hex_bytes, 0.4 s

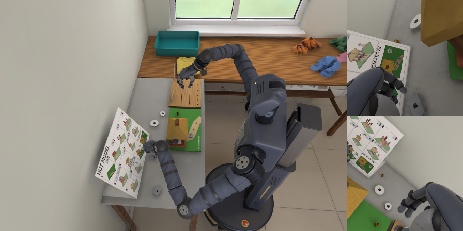R 41 874 948, 0 100 1, -100 0 3, 21, tips 15 29 124, 24 64 125, 6 65 125, -10 40 66, -21 39 60. L -170 1148 663, -18 98 -11, 51 -1 -86, 31, tips 15 -15 125, 15 -79 126, 7 -43 74, -10 -40 66, -21 -39 60. Base. Camera 1187, -3 77 64, 100 4 0

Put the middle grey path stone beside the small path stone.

800800800800800800CA88008008008008008008008008008008008008008008007FB7FD83880C7F77FCAE1800800800800800800800800800800800800800800800800800800
